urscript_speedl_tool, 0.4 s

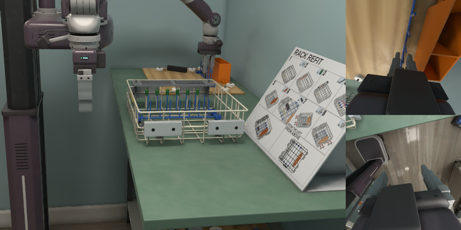R -189 286 966, 0 100 0, 18 0 -98, 94. L 172 399 1902, -1 100 0, 98 1 18, 20. Base. Camera 459, 1 31 95, 100 -4 0

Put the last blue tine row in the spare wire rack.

speedl(in_tool([0.000, -0.001, 0.000, 0.00, 0.00, 0.00]), a=5) # right
rq_move(0) # right
speedl(in_tool([0.000, 0.000, 0.077, 0.00, 0.00, 0.00]), a=5) # left
rq_move(202) # left
set_base([0.000, 0.000, 0.000])
